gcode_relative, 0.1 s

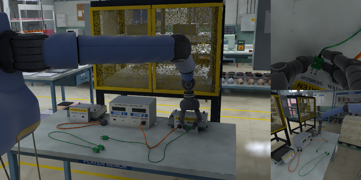R 808 -722 62, 6 -7 -100, -25 97 -8, 16, tips 0 -15 177, 15 23 181, -15 23 178. Base. Camera -834 -930 700, 92 30 -24, 31 -95 -3

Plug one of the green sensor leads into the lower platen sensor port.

G91 G1 X2.1 Y0.2 Z0.2 A0.0 B0.0 C0.0 S1.5
